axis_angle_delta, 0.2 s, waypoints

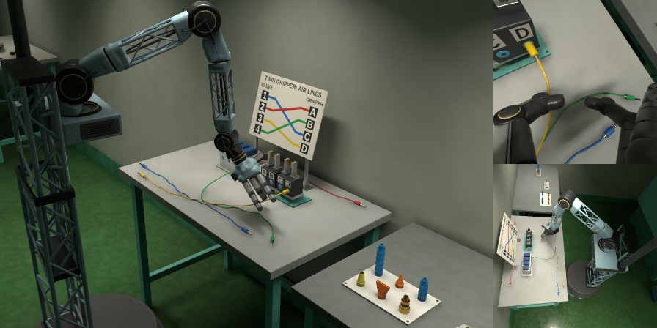R 660 -314 85, 38 -40 -83, -47 -86 20, 32, tips 0 -29 158, 30 124 157, 0 26 160, -30 122 159. Base. Camera -448 -1943 1116, 48 77 -41, 85 -53 0

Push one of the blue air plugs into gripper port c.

position: -2.4 -0.8 -0.3; rotation: 0.00 0.00 -1.00 10.0; gripper: 3.2; thumb: 0.0 0.0 0.0; index: 0.0 0.0 0.0; middle: 0.0 0.0 0.0; ring: 0.0 0.4 -0.4
base: 0.0 0.0 0.0
